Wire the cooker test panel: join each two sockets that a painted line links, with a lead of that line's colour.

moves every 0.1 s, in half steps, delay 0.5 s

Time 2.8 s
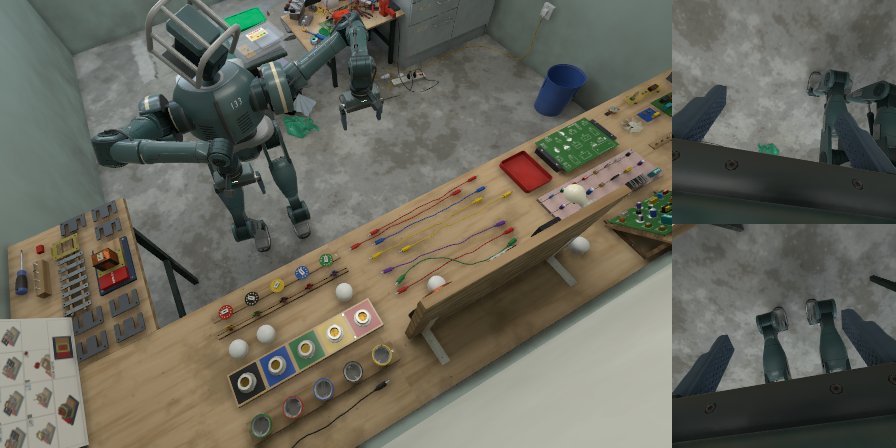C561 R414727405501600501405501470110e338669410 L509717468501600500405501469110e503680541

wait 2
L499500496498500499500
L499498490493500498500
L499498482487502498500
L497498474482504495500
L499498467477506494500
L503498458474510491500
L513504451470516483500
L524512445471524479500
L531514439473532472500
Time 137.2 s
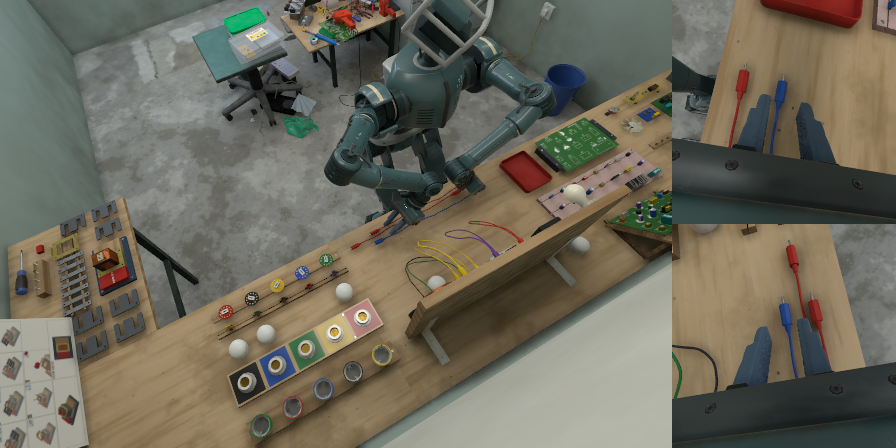C561 R529766390443577471454500589028e494689401 L613765434557576530546500411028e638689453

R490540494e491534496 L510540506
R495532497e497532497 L505532505
R496526499e499526498 L502526501
R499514498 L500516500
hold
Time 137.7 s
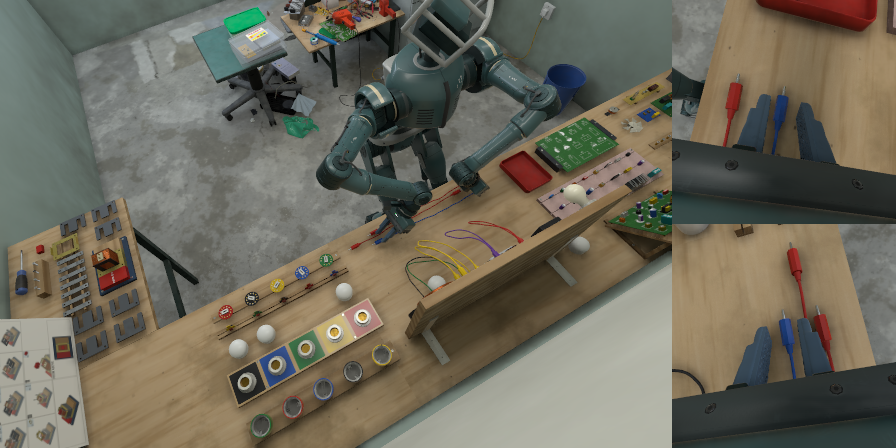C561 R522775387443577470454501589028e487695402 L620775438557576530546500411028e643693454

hold
R499506498499500498472 L500502500501500502472
hold
R499506498499500498500
hold
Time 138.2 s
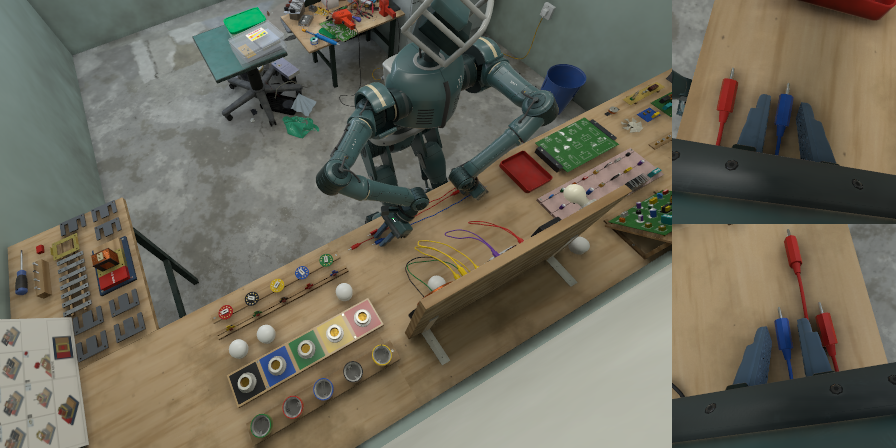C561 R521781386443576470454500589028e486701401 L621781438558576529546500411028e643697453

hold
hold
hold
hold
R501486496 L500482500
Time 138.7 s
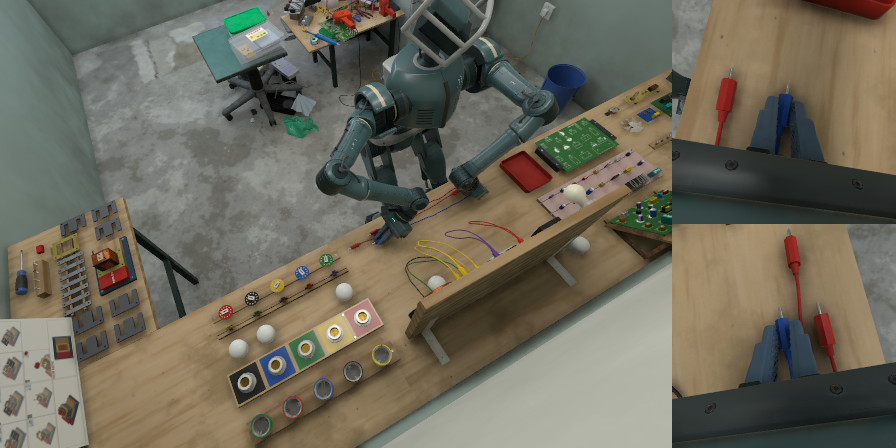C561 R520781387443576471454500589013e486701401 L621781438557577529546499411013e643697453

R501466496 L500462500
R499452498 L500448500
R500446500 L501446502
R500450500 L502452499
R498460501 L502460499
R500476500 L500476500
R500492500
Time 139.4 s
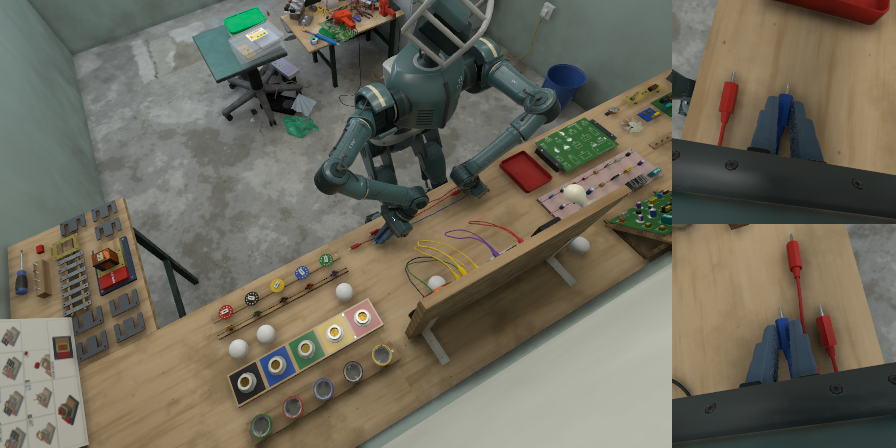C561 R520776386444577470454501589013e484699402 L621776438557577529546500411013e645693455

L500500500
hold
hold
hold
B500503500
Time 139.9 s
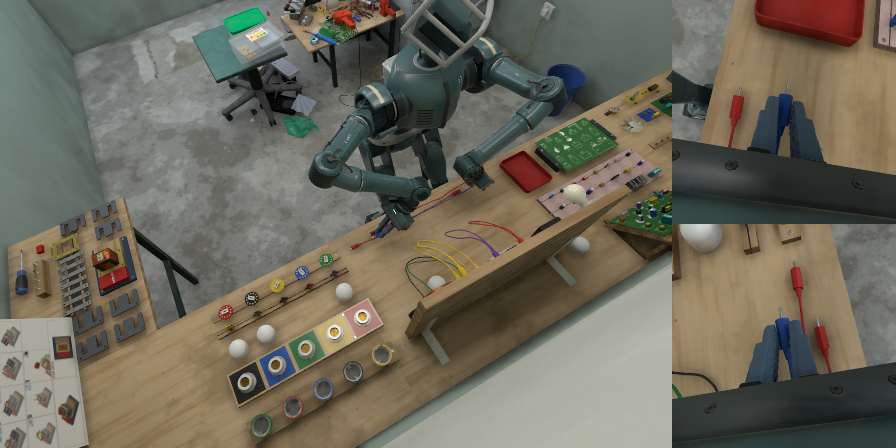C561 R520766386444577470454501589013e481696404 L621766438557577529546500411013e646688457

B500509500
B500516500
B500522499
B500527499
B500531500
B500533500
